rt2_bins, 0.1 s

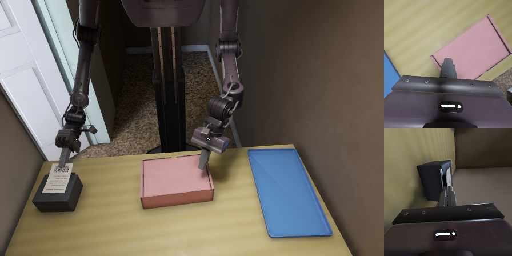R 399 -416 93, 96 -9 -26, 26 -3 97, 0. L 498 86 149, 37 -29 -88, -62 -78 0, 0. Base. Camera 1013 -13 824, -72 9 -69, 11 99 1

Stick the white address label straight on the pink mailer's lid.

0 123 131 141 128 128 128 255 128 128 128 128 128 128 255 128 128 128
